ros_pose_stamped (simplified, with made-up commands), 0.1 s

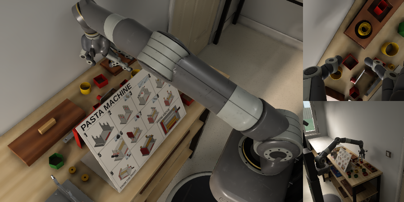R 762 -110 99, 2 -16 -99, -91 -41 5, 58, tips 0 -41 176, 30 125 157, 0 40 178, -30 125 157. Base. Camera 199 518 915, 27 -55 -79, -86 -50 5
pose: {position: {x: 0.7622, y: -0.1096, z: 0.0987}, orientation: {x: 0.838, y: -0.539, z: 0.053, w: 0.063}}
gripper: {position: 0.0575}
thumb: {thumb_x: 0.0000, thumb_y: -0.0413, thumb_z: 0.1758}
index: {index_x: 0.0303, index_y: 0.1248, index_z: 0.1567}
middle: {middle_x: 0.0000, middle_y: 0.0396, middle_z: 0.1785}
ring: {ring_x: -0.0303, ring_y: 0.1248, ring_z: 0.1566}
base: {forward: 0.0000, left: 0.0000, turn_left: 0.000}

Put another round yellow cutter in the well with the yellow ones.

pose: {position: {x: 0.7681, y: -0.0623, z: 0.0964}, orientation: {x: 0.837, y: -0.541, z: 0.051, w: 0.069}}
gripper: {position: 0.0579}
thumb: {thumb_x: 0.0000, thumb_y: -0.0410, thumb_z: 0.1758}
index: {index_x: 0.0303, index_y: 0.1253, index_z: 0.1567}
middle: {middle_x: 0.0000, middle_y: 0.0393, middle_z: 0.1786}
ring: {ring_x: -0.0303, ring_y: 0.1244, ring_z: 0.1570}
base: {forward: 0.0001, left: 0.0000, turn_left: -0.001}
